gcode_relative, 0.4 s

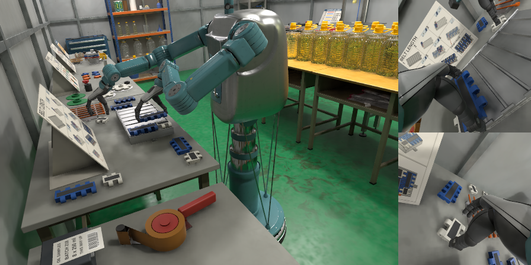R 697 -205 901, 1 0 -100, 95 -32 1, 72, tips 15 3 125, 21 90 125, 4 90 125. L 432 -3 923, 0 9 -100, -97 -24 -2, 96, tips 15 21 118, 21 -111 121, 4 -109 124. Base. Camera 390 1154 1365, -13 -89 -43, -98 18 -8

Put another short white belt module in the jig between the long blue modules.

T1 G91 G1 X-2.7 Y0.6 Z-9.1 A0.1 B0.2 C0.0 S71.8
T2 G91 G1 X-0.4 Y1.3 Z-2.5
